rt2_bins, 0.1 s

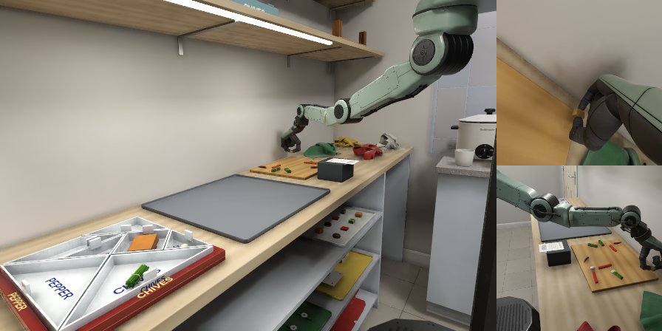R 807 -426 42, -5 -24 -97, 99 -15 -1, 7, tips 22 36 129, 24 72 131, 8 52 82, -13 49 72. Base. Camera -51 997 333, 63 -75 -21, -77 -63 -4

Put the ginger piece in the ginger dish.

0 127 128 136 128 128 128 244 128 128 128 128 128 128 128 128 128 128 128 128 128 128 128
